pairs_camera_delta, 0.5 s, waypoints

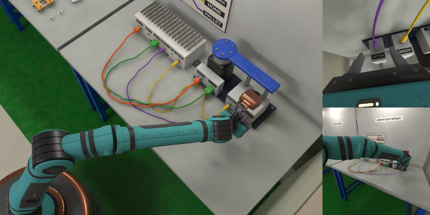R 322 51 1282, 54 -10 83, -68 -64 36, 73. Camera 1261, -3 -46 -89

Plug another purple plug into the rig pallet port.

position x=-61 y=+8 z=-101 rotation rx=+0.2 ry=+0.1 rz=+0.3 grip=+37
